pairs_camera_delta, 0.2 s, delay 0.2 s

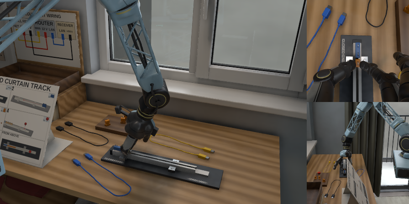R -91 171 1089, -35 73 59, 40 -45 80, 7, tips 0 -17 175, 30 94 176, 0 13 178, -30 95 177. Camera 666, 1 -91 -42

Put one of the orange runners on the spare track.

position x=-1 y=-2 z=-1 grip=+3 thumb thumb_x=+0 thumb_y=-3 thumb_z=+0 index index_x=+0 index_y=+0 index_z=+0 middle middle_x=+0 middle_y=+2 middle_z=+0 ring ring_x=+0 ring_y=+0 ring_z=-1
